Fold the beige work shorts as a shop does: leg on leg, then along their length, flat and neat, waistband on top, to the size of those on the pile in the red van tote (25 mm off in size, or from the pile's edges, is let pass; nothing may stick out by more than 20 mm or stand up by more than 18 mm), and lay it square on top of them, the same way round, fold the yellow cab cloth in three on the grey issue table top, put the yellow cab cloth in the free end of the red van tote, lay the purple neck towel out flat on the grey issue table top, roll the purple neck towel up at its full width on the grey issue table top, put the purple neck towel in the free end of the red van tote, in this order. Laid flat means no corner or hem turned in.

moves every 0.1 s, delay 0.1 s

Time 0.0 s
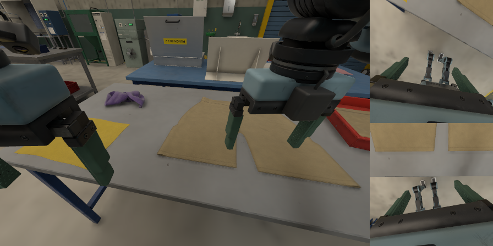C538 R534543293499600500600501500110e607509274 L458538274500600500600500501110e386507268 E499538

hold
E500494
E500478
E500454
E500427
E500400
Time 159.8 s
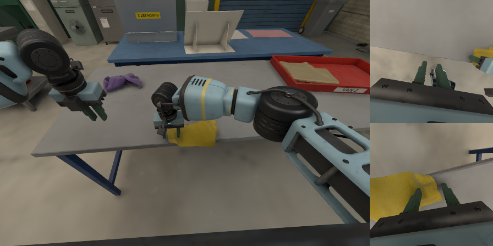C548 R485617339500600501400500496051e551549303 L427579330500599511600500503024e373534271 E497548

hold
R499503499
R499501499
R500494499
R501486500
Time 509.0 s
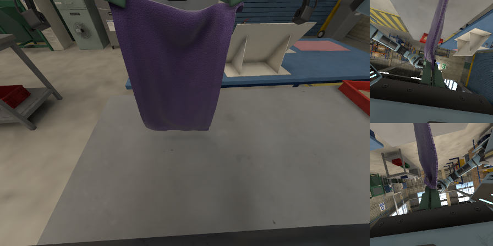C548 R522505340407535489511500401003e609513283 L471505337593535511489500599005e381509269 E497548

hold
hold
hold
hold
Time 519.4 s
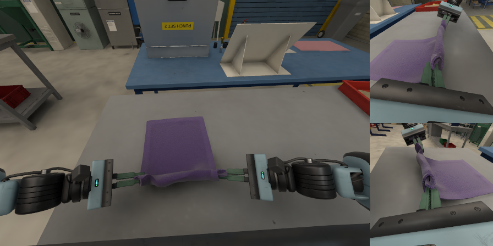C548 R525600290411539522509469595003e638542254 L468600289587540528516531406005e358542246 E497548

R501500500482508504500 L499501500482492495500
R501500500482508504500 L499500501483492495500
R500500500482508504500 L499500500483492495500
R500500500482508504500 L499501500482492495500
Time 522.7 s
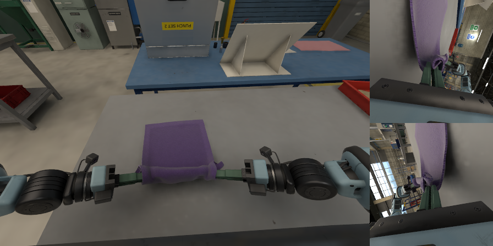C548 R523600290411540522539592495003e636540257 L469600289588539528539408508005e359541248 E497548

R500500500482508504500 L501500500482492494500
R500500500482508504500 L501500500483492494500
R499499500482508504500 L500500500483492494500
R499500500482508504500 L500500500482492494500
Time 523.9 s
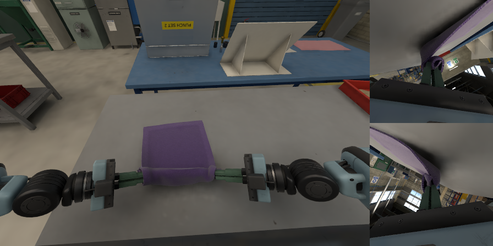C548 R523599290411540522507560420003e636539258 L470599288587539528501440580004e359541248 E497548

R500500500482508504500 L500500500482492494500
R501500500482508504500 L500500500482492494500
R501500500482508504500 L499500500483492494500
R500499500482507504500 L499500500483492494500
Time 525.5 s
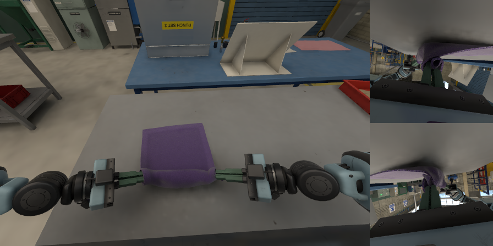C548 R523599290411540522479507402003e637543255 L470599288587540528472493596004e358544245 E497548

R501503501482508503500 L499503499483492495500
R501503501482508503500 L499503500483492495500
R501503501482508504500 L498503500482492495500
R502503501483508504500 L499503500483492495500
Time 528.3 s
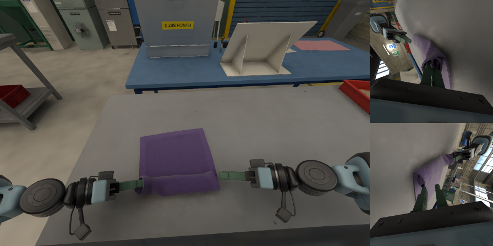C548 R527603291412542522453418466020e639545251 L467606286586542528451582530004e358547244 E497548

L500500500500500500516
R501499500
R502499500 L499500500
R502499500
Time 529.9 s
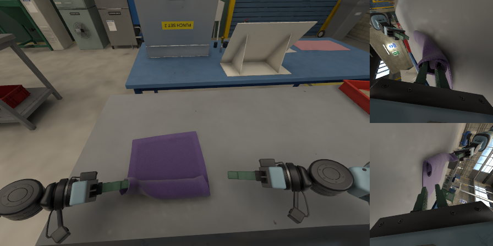C548 R534601290412542522453418466020e642545243 L456604285586542528450581530019e354547230 E497548

hold
hold
hold
L500499500500500500490
L500499500500500500490
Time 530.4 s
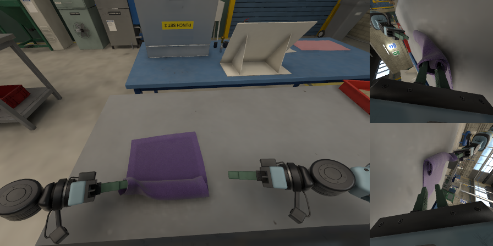C548 R534600290412542522453418466020e642545242 L456604285586542528451581530020e354547229 E497548

L500500500500500500493
L500501500500500500503
hold
hold
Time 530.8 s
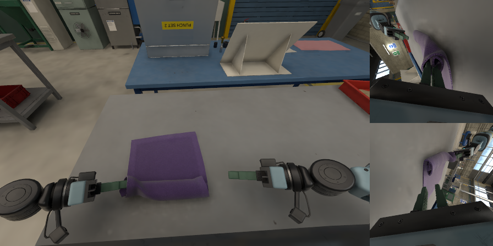C548 R534600290412542522453418466020e642545242 L456604285586542528451581530005e354547229 E497548

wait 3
L500499500
L499499499
L495498498
L491496497
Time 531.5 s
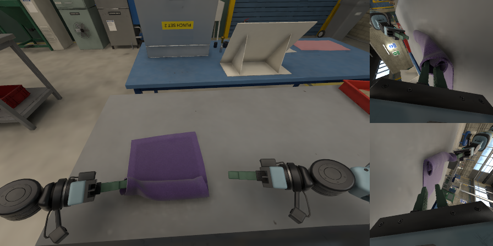C548 R534600290412542522453418466020e642545242 L456604285586542528451581530012e353547228 E497548

L486492495
L482490494
L486493495
hold
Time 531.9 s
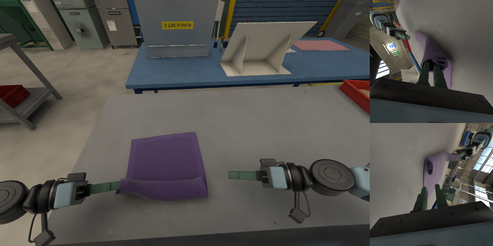C548 R534600290412542522453418466020e642545242 L450601283586542528450581530012e352545220 E497548

hold
hold
hold
hold
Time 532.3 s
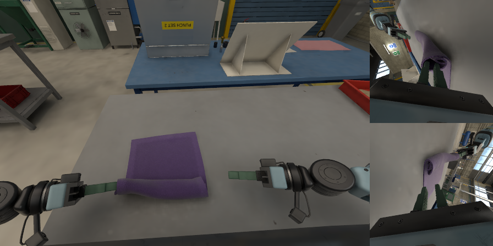C548 R534600290412542522453418466020e642545242 L449600282586542528450581530012e352545218 E497548

hold
L500507500499499502500
L500512499499499503500
L499511498499499503500
L496507499499499503500
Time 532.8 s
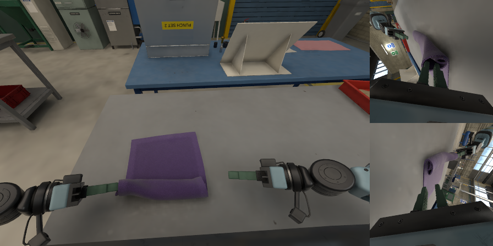C548 R534600290412542522453418466020e642545242 L449603282585544528448580529012e352545219 E497548

L485502497499500503500
L476498496
L482497496500500500500
L493499498
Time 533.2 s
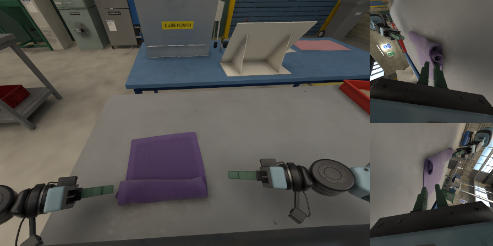C548 R534600290412542522453418466020e642545242 L443604281583548528445579528012e352544214 E497548

hold
hold
hold
hold
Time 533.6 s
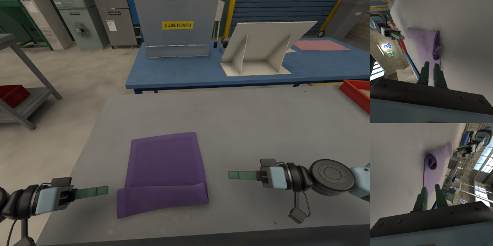C548 R534600290412542522453418466020e642545242 L442604280583548528446579528012e352544212 E497548

hold
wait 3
R500495500 L499493500
R500489500 L497487500
R500486500 L496484500
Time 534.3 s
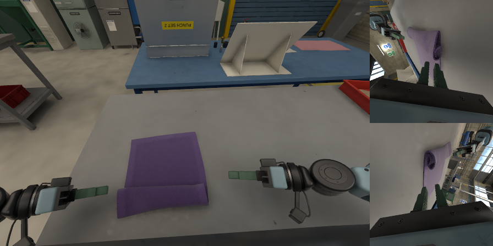C548 R534600290412542522453418466020e642544242 L441603280583548528446579528012e352544211 E497548

R500487500 L496484499
R500487500 L496483500e501501488
R500487500 L497484500
R500492500500500499500 L498490500
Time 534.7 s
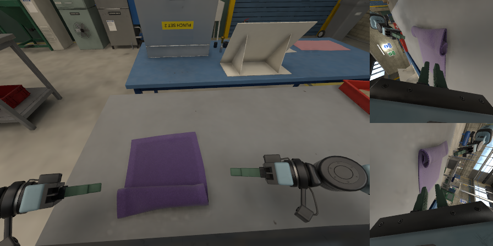C548 R534594290412542522453418466020e643542240 L440596280583548528445579528012e353543206 E497548

R500497500
hold
hold
B499500500
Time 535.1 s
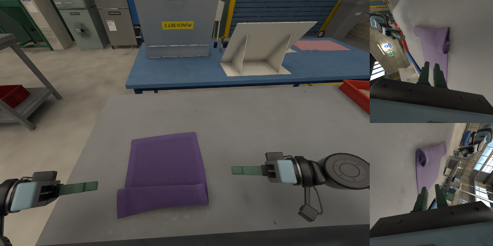C548 R534592290412543522452419466020e643539240 L439593280583548528445579528012e353543204 E497548

B491501504
B476501511
B460502519
B450502523
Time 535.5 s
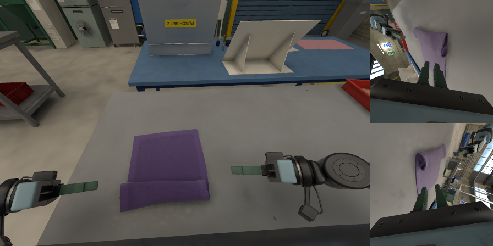C548 R534592290412543521452419467020e643539240 L439593280583548528446579528012e353543206 E497548

B447502524
B452502522
B465502516
R500501502 B482501509
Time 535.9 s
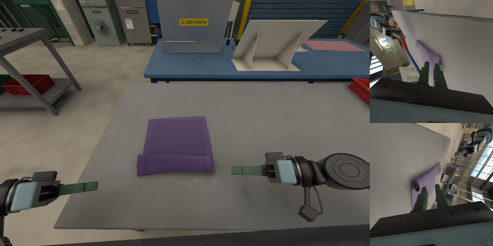C548 R534592291412542522452419466020e643539242 L439593281583548528445579528012e353544208 E497548

hold
hold
hold
hold
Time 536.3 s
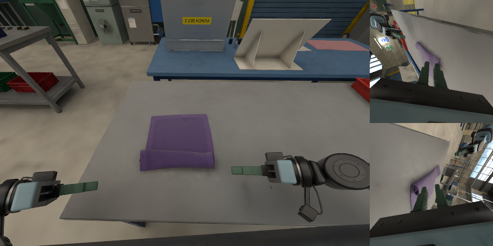C548 R534592290412543522452419467020e643539240 L439593280583548528445579528012e353543204 E497548

hold
hold
hold
hold
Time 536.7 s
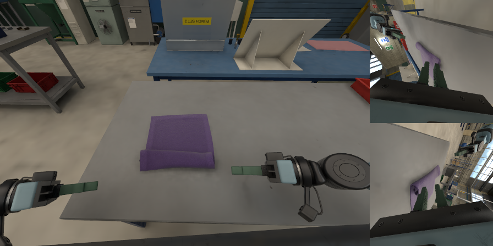C548 R534592290412543522452419466020e643539240 L439593280583548528445579528012e353543204 E497548

hold
L500501500502502501500
L501502501504504502500
L501502503506506503500
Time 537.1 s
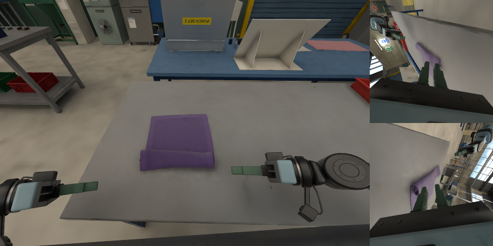C548 R534592290412543522452419466020e643539240 L439593280583548527445578531012e353543205 E497548

L502503503507508505500
L502503503509510506500
L502504504511511506500
L502504505513513506500
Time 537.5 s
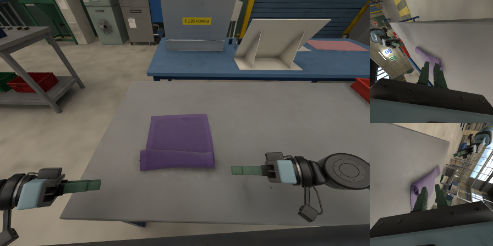C548 R534592290412543522452419466020e643539240 L440595282583551522445569547012e353543209 E497548

L503505506515515507500
L503506507516518508500
L503506507518519509500
L504506508519521509500
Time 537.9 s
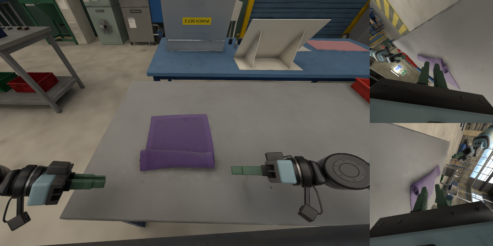C548 R534592290412543522452419466020e643539240 L441597284582555515453550573012e352544217 E497548

L504506509520523509500
L504507510521524509500
L504507511522526509500
L505506512523528509500e505496531
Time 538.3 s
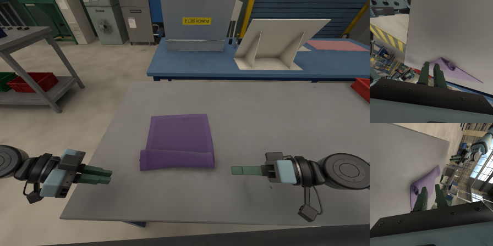C548 R534592290412543522452419466020e643539240 L443600288578563505478519596012e353544227 E497548

L505506513524529509500e507496531
L505506514524531508500e508496531
L505506514523532508500e509495531
L506505515523533508500e511493532
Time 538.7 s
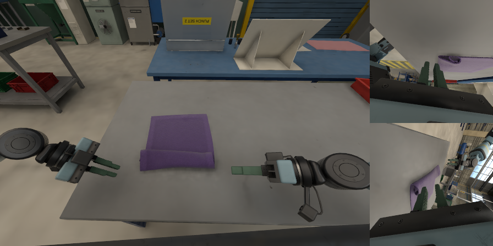C548 R534592290412543522452419466020e643539241 L445602294570572496522484596012e356542241 E497548

L506503516523534508500e513494532
L507503517523535507500e515494532
L507502518522536507500e516493531
L508501518521536507500e518495530
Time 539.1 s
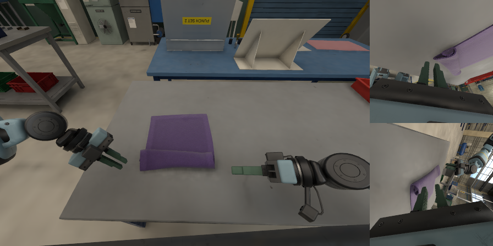C548 R534591290412543522452419466020e643539240 L448604301557581489567461563012e362539254 E497548

L509500518520536506500e519494529
L509500518519537506500e520492528
L509499518518537506500e522491527
L510496518517536506500
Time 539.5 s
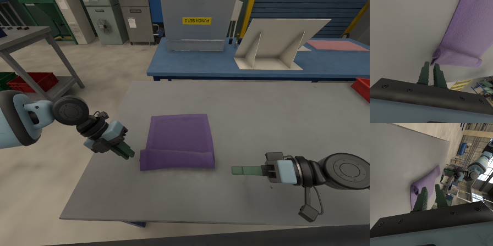C548 R534591290412543522452419466020e643539240 L452604309543589487590457506012e370537267 E497548

L510497517515535506500
L510498516513534506500e524493523
L511496516512533506500
L511494516511532506500
